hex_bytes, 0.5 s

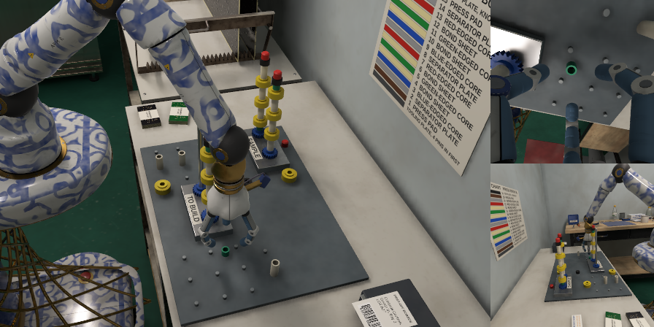R -4 834 694, 0 100 0, 8 0 -100, 61, tips 0 -39 147, 33 19 147, -33 19 146. Base. Camera 913, 3 67 74, 100 -4 0

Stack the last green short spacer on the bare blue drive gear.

7D981A8E18088037E4918800800800800800800800800800800800800
